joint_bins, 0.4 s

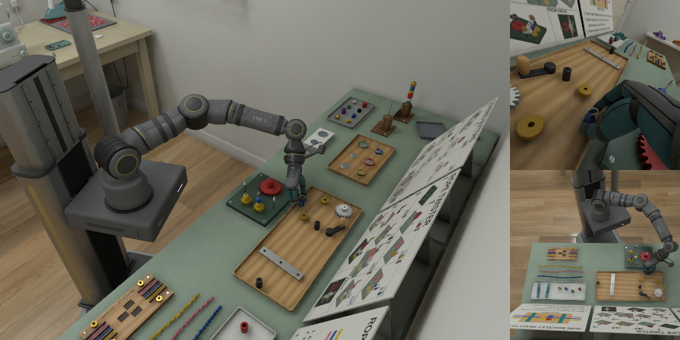R joints -56 75 -70 61 23 76 127, 587 95 19, 40 -14 -91, -33 -94 -1, 7, tips 13 25 104, 13 53 105, 6 37 62. Torso joints 428. Base. Camera 629 -724 826, -17 74 -65, 97 23 0

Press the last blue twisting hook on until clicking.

128 128 128 128 128 128 128 0 128 134 126 129 122 126 128 129 126 128 128 128 128
